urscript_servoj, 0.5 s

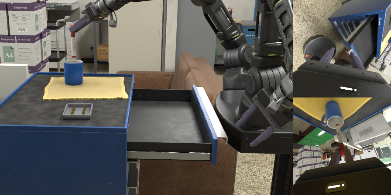R joints -32 33 -14 71 -60 49 -114, 749 -161 345, 76 -32 -57, 39 92 2, 19. L joints 105 -19 11 132 26 81 -68, 156 387 131, 39 -48 -79, 49 -62 61, 60. Torso joints 541. Camera 455 1455 563, 0 -95 -30, -100 0 2
servoj([-0.5501, 0.5686, -0.2517, 1.2404, -1.0422, 0.8535, -1.9911]) # right
rq_move(211) # right
servoj([1.8301, -0.3315, 0.1948, 2.3055, 0.4515, 1.4070, -1.1818]) # left
rq_move(116) # left
set_torso([0.541])

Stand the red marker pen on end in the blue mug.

servoj([-0.5366, 0.5771, -0.2606, 1.2410, -1.0671, 0.8132, -2.0021]) # right
rq_move(231) # right
